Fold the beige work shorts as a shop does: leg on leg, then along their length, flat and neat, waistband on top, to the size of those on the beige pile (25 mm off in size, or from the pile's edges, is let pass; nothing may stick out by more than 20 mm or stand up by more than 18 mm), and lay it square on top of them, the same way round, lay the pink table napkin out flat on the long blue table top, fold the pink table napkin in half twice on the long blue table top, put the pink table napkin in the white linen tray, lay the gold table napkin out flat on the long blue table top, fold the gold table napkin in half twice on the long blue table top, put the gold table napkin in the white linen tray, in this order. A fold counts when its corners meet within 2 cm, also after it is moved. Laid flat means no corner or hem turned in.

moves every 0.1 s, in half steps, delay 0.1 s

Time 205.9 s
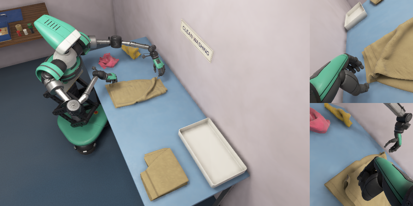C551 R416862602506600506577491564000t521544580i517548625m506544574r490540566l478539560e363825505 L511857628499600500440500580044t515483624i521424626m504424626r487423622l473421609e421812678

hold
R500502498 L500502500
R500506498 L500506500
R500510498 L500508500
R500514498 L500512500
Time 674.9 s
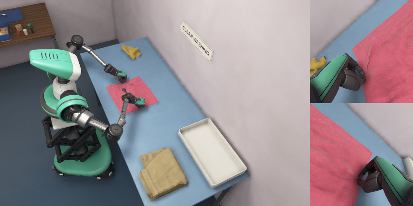C551 R476877549502600501588498547000t515541622i516556624m506545564r490543557l478541552e441822453 L435877619501600500412501453000t515461622i517447623m506456568r490460560l479461554e347795650

Rt502515494i503485494 Lt502485495i503513494m500500497r500499498l500499498
Rt502517493i503483493 L500510502t502484494i503514494m500500497
Rt503523489i505478489 Lt502481492i503518491m500499498l500499499
Rt503524489i505477488 Lt501480492i501519491r499499499l500499499
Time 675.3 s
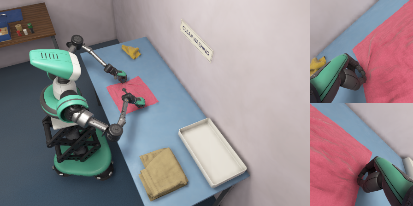C551 R476877549502600501588498547000t516542622i517555624m506545563r490543556l478541551e441822453 L435876619501600500412501453000t516461623i519447624m506456564r491460558l479460552e347795650

Rt503526487i505474486m500500499l500501499 Lt503473487i503525486m500499499
R500512500t504527486 Lt503472486i504527485r499499499l500499499
Ri506473485 Lt504471485r500499499
R500510500 Li505528484r500498499
Lt504470485
hold
Rt504527486
Ri506472485
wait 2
R502506500 L500506502
R502502500 L500500502
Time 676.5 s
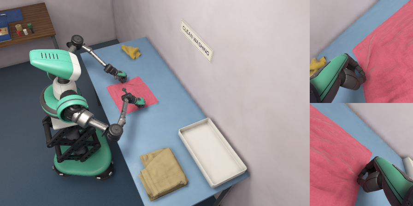C551 R476877549502600501588498547000t516543622i516555624m507545562r490543556l478542551e441822453 L436876619501600500412501453000t515461623i517447624m506455563r490457556l478458551e347795650

R502494500t504528486 L500492502
R500484500 L500482502i505529484
R500474500 L500474500t504470485
R500470498t504528485i506471484 L498472498
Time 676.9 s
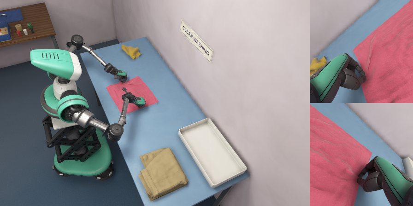C551 R476875549501600500588499547000t515543622i516556624m507545562r490543556l478542551e441822453 L436875619500600500412500453000t515461623i517447624m506455563r490457556l478458551e346794650

R500472500t504528485i506470484 L500472500t504468484i506529483
R500478500 L500476500
R500484500 L500482500
R500488500t505529485 L500488500
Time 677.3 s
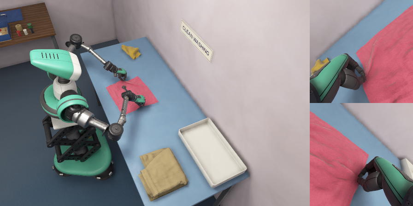C551 R476870549501600500588499547000t514543623i517555624m507545562r490543556l478542551e441820453 L436869619500600500412500453000t515461623i517448624m506455563r490457556l478458551e344793650

R500492500 Li506530483
hold
Rt507529485i505472484
Li506530482
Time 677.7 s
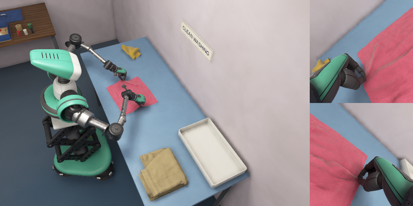C551 R476868549501600500588499547000t512544622i517553624m507545562r490543556l478542551e441819453 L436868619500600500412500453000t515461624i517448625m506455563r490457556l478458551e344792650

Lt504467483
R500504500 L500504500
R500508500 L500506500
R498512500 L498512500
R498516500 L498516500e508500497
R500520500 L500520500
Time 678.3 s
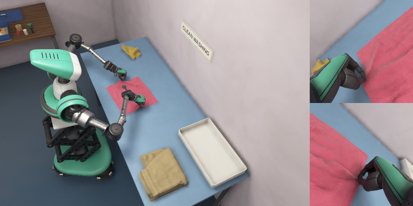C551 R476869549501600500588499547000t512544623i517553624m507545562r490543556l478542551e441820453 L436869619500600500412500453000t515461624i517448625m506455563r490457556l478458551e344793650

R500522500 L500522498
R500520500 L500522498
R498518500 L500518500
R500514500 L500514500
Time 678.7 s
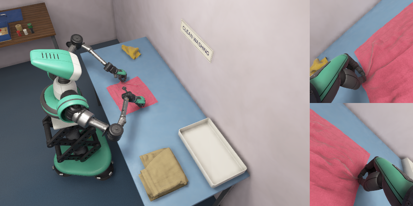C551 R476874549501600500588499547000t512544623i517553624m507545562r490543556l478542551e441822453 L436873619500600500412500453000t515461624i517448625m506455563r490457556l478458551e346794650

R500510500 L500510500
hold
hold
hold
